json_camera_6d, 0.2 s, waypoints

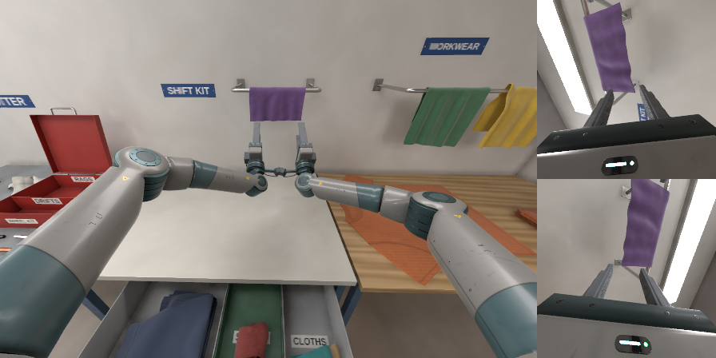R 135 -200 778, 0 -86 51, 0 -51 -86, 62. L -47 -202 778, 0 -86 50, 0 50 86, 60. Base. Head 0 32. Camera 822, 0 -85 -53
{"right": {"position": [0.135, -0.200, 0.778], "rotation": [-1.000, 0.006, 0.002, -0.004, -0.507, -0.862], "gripper": 0.062}, "left": {"position": [-0.047, -0.202, 0.778], "rotation": [1.000, 0.001, 0.001, -0.002, 0.503, 0.864], "gripper": 0.060}, "base": [0.000, 0.000, 0.000], "head": [0.001, 0.550]}

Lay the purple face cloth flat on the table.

{"right": {"position": [0.133, -0.205, 0.781], "rotation": [-1.000, 0.005, 0.002, -0.004, -0.508, -0.861], "gripper": 0.062}, "left": {"position": [-0.049, -0.206, 0.782], "rotation": [1.000, 0.001, 0.001, -0.001, 0.504, 0.863], "gripper": 0.060}, "base": [0.000, 0.000, 0.000], "head": [0.001, 0.550]}
